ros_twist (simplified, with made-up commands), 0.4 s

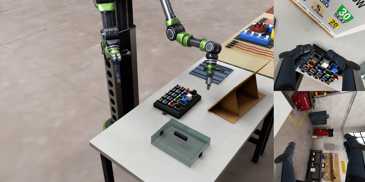R 500 -466 1261, 85 -49 -17, 15 -8 99, 126, tips 0 -75 146, 12 74 147, -12 74 147. L 647 109 974, -4 5 -100, 58 -81 -7, 42, tips 0 30 145, 12 -29 147, -12 -29 146. Base. Camera 1456 -1131 1966, -63 51 -58, 65 76 -4

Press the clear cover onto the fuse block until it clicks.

right_twist: {linear: {x: 0.007, y: -0.001, z: -0.003}, angular: {x: 0.00, y: -0.01, z: 0.00}}
right_gripper: {position: 0.126}
right_thumb: {thumb_x: 0.000, thumb_y: 0.000, thumb_z: 0.000}
right_index: {index_x: 0.000, index_y: 0.000, index_z: 0.000}
right_middle: {middle_x: 0.000, middle_y: 0.000, middle_z: 0.000}
left_twist: {linear: {x: 0.006, y: -0.001, z: -0.004}, angular: {x: 0.00, y: 0.00, z: 0.00}}
left_gripper: {position: 0.042}
left_thumb: {thumb_x: 0.000, thumb_y: 0.000, thumb_z: 0.000}
left_index: {index_x: 0.000, index_y: 0.000, index_z: 0.000}
left_middle: {middle_x: 0.000, middle_y: 0.000, middle_z: 0.000}
cmd_vel: {linear: {x: 0.156, y: -0.053}, angular: {z: -0.456}}
